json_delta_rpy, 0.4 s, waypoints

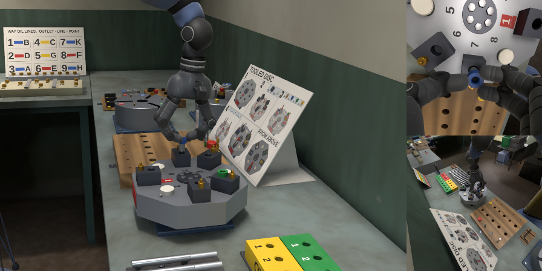R 469 -725 962, -11 4 -99, -94 31 11, 12, tips 0 -19 158, 15 16 160, -15 16 161. Camera -166 -1609 1356, 59 74 -33, 79 -61 3

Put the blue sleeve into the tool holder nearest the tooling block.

{"arm": {"position": {"x": -0.3, "y": 1.4, "z": -9.2}, "rotation": {"roll": 0.2, "pitch": -0.8, "yaw": 0.0}, "grip": 0.00, "thumb": {"thumb_x": 0.0, "thumb_y": 6.6, "thumb_z": -3.1}, "index": {"index_x": 0.0, "index_y": -6.9, "index_z": -4.0}, "middle": {"middle_x": 0.0, "middle_y": -6.9, "middle_z": -3.9}}}
